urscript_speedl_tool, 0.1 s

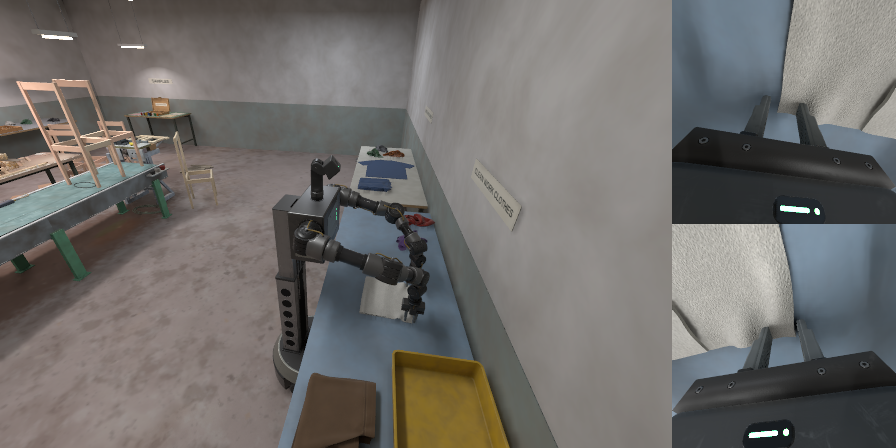R 410 1161 1015, -2 100 0, 97 2 -25, 36. L 475 1160 1270, -2 100 1, -97 -2 25, 37. Base. Camera 1180, 1 50 86, 100 -2 0

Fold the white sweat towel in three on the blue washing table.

speedl(in_tool([0.001, -0.028, -0.035, 0.00, 0.00, 0.00]), a=5) # right
rq_move(141) # right
speedl(in_tool([-0.001, 0.031, -0.036, 0.05, -0.01, 0.00]), a=5) # left
rq_move(146) # left
set_base([0.000, 0.000, 0.00])
